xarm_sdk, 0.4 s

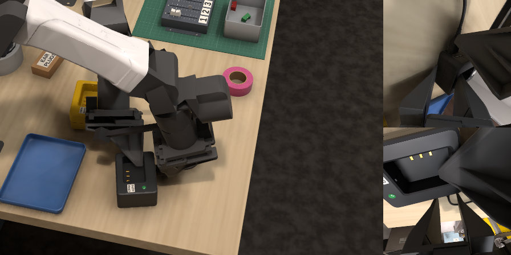R 407 -201 31, 23 20 -95, -33 94 12, 33. L 349 -197 26, 18 -69 -70, 25 -66 71, 34. Camera 516 -834 923, -8 63 -77, 98 19 6
right.set_servo_cartesian([406.6, -201.3, 31.4, 173.1, 16.2, -162.6])
right.set_gripper_position(370)
left.set_servo_cartesian([349.4, -197.4, 26.3, 134.6, 3.2, 17.4])
left.set_gripper_position(390)

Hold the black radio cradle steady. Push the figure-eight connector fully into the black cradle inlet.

right.set_servo_cartesian([447.1, -198.9, 98.4, 173.7, 20.4, -162.8])
left.set_servo_cartesian([352.8, -206.3, 40.9, 137.7, 3.0, 17.7])
left.set_gripper_position(387)
